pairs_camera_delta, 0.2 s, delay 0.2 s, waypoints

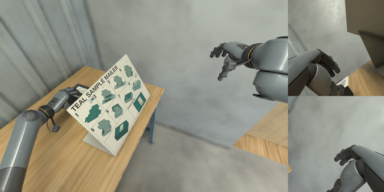R 283 -116 512, 0 36 93, -1 -93 36, 85, tips 17 -4 124, 28 97 125, 6 98 125, -17 98 121. L -346 16 698, 28 1 96, -29 95 8, 30, tips 17 -24 123, 26 -70 125, 6 -70 124, -15 -70 121. Base. Head 0 46. Camera 629, 0 -69 -72

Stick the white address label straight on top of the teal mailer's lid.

R: position x=+0 y=+0 z=+1 rotation rx=-0.4 ry=-0.2 rz=-0.1 grip=+1 thumb thumb_x=+0 thumb_y=+0 thumb_z=+0 index index_x=+0 index_y=+1 index_z=+0 middle middle_x=+0 middle_y=+0 middle_z=-1 ring ring_x=+0 ring_y=+0 ring_z=+0 | L: position x=-3 y=+16 z=+21 rotation rx=+13.1 ry=+3.9 rz=-4.0 grip=-1 thumb thumb_x=+0 thumb_y=+0 thumb_z=+0 index index_x=+0 index_y=+0 index_z=+0 middle middle_x=+0 middle_y=+0 middle_z=+0 ring ring_x=+0 ring_y=+0 ring_z=+0 | base forward=+1 left=+0 turn_left=+0.0 | head pan=-0.5 tilt=-0.3
